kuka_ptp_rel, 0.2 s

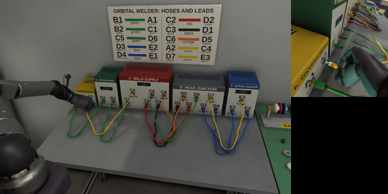R joints -50 81 -56 66 15 45 122, 702 111 22, 44 0 -90, 1 -100 0, 0, tips 17 36 107, 19 53 108, 7 45 65, -10 42 58, -22 41 53. Torso joints 691. Base. Camera -308 -475 761, 83 21 -53, 21 -98 -5

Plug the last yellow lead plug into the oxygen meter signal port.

PTP_REL {A1 0.46, A2 0.05, A3 -0.08, A4 -1.07, A5 -0.08, A6 0.70, A7 -0.06}
